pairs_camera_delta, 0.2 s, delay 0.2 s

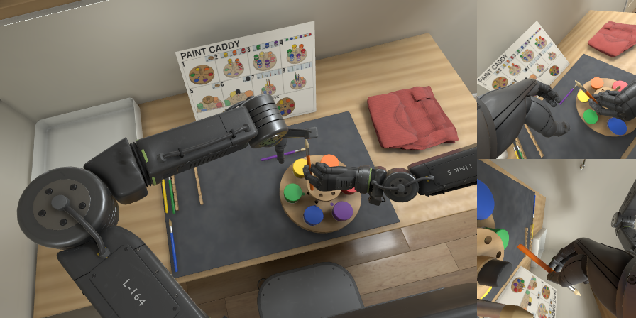R 187 26 736, -47 -43 77, -87 37 -32, 5, tips 12 30 105, 20 47 106, 5 48 106, -8 35 50, -18 34 45. L 97 -19 651, 23 66 72, -7 75 -66, 38, tips 12 -14 104, 20 -64 106, 5 -65 105, -8 -34 55, -18 -33 50. Base. Camera 894, -9 -39 -91

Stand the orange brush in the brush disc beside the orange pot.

R: position x=-18 y=+24 z=-16 rotation rx=+9.9 ry=-4.8 rz=-12.1 grip=-5 thumb thumb_x=+1 thumb_y=+8 thumb_z=-2 index index_x=-1 index_y=-5 index_z=-2 middle middle_x=+0 middle_y=-3 middle_z=-1 ring ring_x=+0 ring_y=-1 ring_z=+1 little little_x=+0 little_y=+0 little_z=+0 | L: position x=+39 y=-2 z=+4 rotation rx=-2.6 ry=-0.6 rz=-3.4 thumb thumb_x=+0 thumb_y=+0 thumb_z=+0 index index_x=+0 index_y=+0 index_z=+0 middle middle_x=+0 middle_y=+0 middle_z=+0 ring ring_x=+0 ring_y=+0 ring_z=+0 little little_x=+0 little_y=+0 little_z=-1 | base forward=+0 left=+0 turn_left=+0.0
